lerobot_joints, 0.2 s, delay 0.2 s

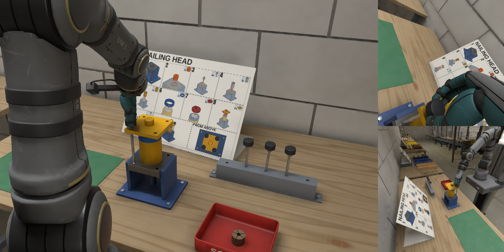R joints -22 2 -7 121 23 23 -32, 458 147 222, -1 0 -100, 88 48 0, 20, tips 11 23 104, 21 55 105, 5 55 105. Torso joints 569. Base. Camera -177 -264 605, 82 33 -47, 38 -92 0
{"j1.pos": -22.1, "j2.pos": 2.3, "j3.pos": -7.2, "j4.pos": 120.6, "j5.pos": 22.7, "j6.pos": 22.8, "j7.pos": -31.8, "grip.pos": 25, "thumb_x.pos": 11.1, "thumb_y.pos": 22.6, "thumb_z.pos": 104.1, "index_x.pos": 21.0, "index_y.pos": 55.3, "index_z.pos": 105.5, "middle_x.pos": 5.3, "middle_y.pos": 55.4, "middle_z.pos": 105.1, "t1.pos": 568.8, "forward.pos": 0.0, "left.pos": 0.0, "turn_left.pos": 0.0}

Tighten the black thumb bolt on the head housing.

{"j1.pos": -31.9, "j2.pos": 2.3, "j3.pos": -6.9, "j4.pos": 120.6, "j5.pos": -33.9, "j6.pos": 27.8, "j7.pos": 52.9, "grip.pos": 7, "thumb_x.pos": 15.5, "thumb_y.pos": 39.2, "thumb_z.pos": 99.2, "index_x.pos": 19.3, "index_y.pos": 47.1, "index_z.pos": 103.2, "middle_x.pos": 5.0, "middle_y.pos": 48.6, "middle_z.pos": 102.9, "t1.pos": 568.8, "forward.pos": -0.1, "left.pos": -0.1, "turn_left.pos": 0.0}
